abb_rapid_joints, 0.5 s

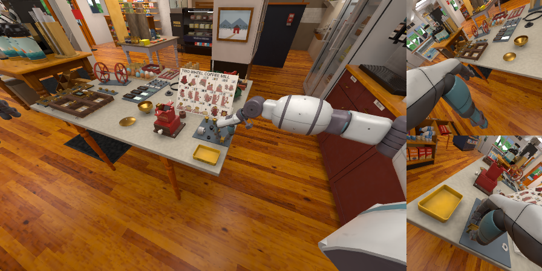R joints 78 71 -65 107 85 -46 -16, 672 -340 47, 0 0 -100, 70 71 1, 15, tips 21 42 153, 33 77 154, 9 78 154. L joints 91 67 -44 111 61 -89 44, 718 411 335, 1 0 -100, -98 -18 -1, 119, tips 22 14 151, 34 -130 154, 9 -130 154. Torso joints 453. Base. Head -22 44. Camera 206 -31 594, 67 -27 -69, -37 -93 0
T_ROB_R: MoveAbsJ [78.1,71.2,-65.2,106.9,85.3,-46.2,-15.8], vmax, fine, tool0;
T_ROB_R: g_MoveTo 15.4;
T_ROB_R: Set_thumb [21.0,41.6,152.7];
T_ROB_R: Set_index [33.4,76.7,154.3];
T_ROB_R: Set_middle [9.4,78.2,153.6];
T_ROB_L: MoveAbsJ [91.2,67.1,-44.0,111.3,61.3,-89.1,44.4], vmax, fine, tool0;
T_ROB_L: g_MoveTo 119.0;
T_ROB_L: Set_thumb [21.5,13.6,151.5];
T_ROB_L: Set_index [33.6,-129.7,153.7];
T_ROB_L: Set_middle [9.3,-130.4,154.4];
Set_torso [452.7];
Set_base [0.0,0.0,0.0];
Set_head [-21.9,43.9];

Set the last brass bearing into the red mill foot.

T_ROB_R: MoveAbsJ [87.1,63.4,-64.8,104.4,83.3,-55.2,-9.2], vmax, fine, tool0;
T_ROB_R: g_MoveTo 0.9;
T_ROB_R: Set_thumb [23.4,64.0,144.9];
T_ROB_R: Set_index [31.9,66.1,150.9];
T_ROB_R: Set_middle [8.8,69.1,150.0];
T_ROB_L: MoveAbsJ [91.3,67.0,-43.9,111.2,61.3,-89.1,44.3], vmax, fine, tool0;
T_ROB_L: Set_thumb [21.8,13.3,151.7];
T_ROB_L: Set_index [33.6,-129.8,153.7];
T_ROB_L: Set_middle [9.4,-130.6,154.4];
Set_torso [451.8];
Set_base [0.1,0.1,0.0];
